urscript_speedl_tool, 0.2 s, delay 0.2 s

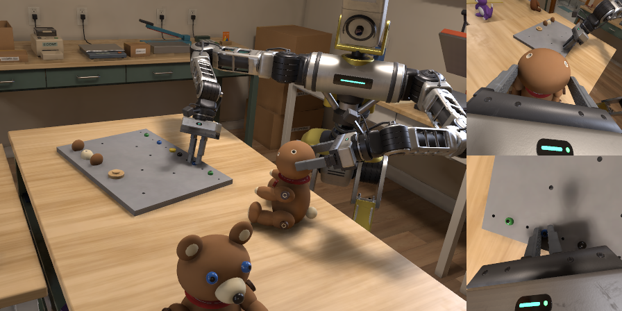R -68 593 1299, -13 91 -38, -95 0 32, 15. L 213 453 1052, -84 42 33, 37 0 93, 100. Base. Camera 625, 3 40 92, 100 -8 0

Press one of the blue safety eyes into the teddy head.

speedl(in_tool([0.050, -0.020, -0.077, 0.08, -0.03, 0.04]), a=5) # right
rq_move(255) # right
speedl(in_tool([0.000, 0.000, 0.000, 0.00, 0.00, 0.00]), a=5) # left
rq_move(47) # left
set_base([0.000, 0.000, 0.00])
